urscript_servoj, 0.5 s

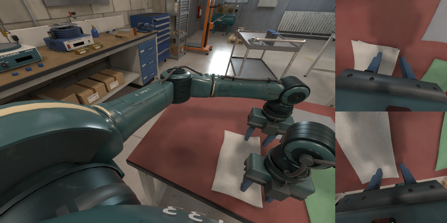R joints 106 17 -111 113 -82 69 -107, 356 -19 22, 0 0 -100, 31 -95 0, 50. L joints 84 12 -86 69 83 -91 74, 540 37 23, 0 1 -100, 30 -96 -1, 49. Torso joints 283. Base. Head 43 40. Camera 91 58 420, 56 52 -64, 68 -73 0
servoj([1.8522, 0.2930, -1.9447, 1.9666, -1.4268, 1.2034, -1.8592]) # right
rq_move(140) # right
servoj([1.4692, 0.2093, -1.4933, 1.1975, 1.4505, -1.5903, 1.2842]) # left
rq_move(141) # left
set_torso([0.283])
set_base([0.000, 0.000, 0.0000])
set_head([0.7514, 0.6988])

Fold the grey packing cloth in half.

servoj([1.8900, 0.3046, -1.8993, 1.9560, -1.3681, 1.2499, -1.8873]) # right
servoj([1.5052, 0.2076, -1.4669, 1.1874, 1.4711, -1.6339, 1.2739]) # left
rq_move(139) # left
set_base([0.000, 0.000, -0.0001])
set_head([0.7504, 0.6989])
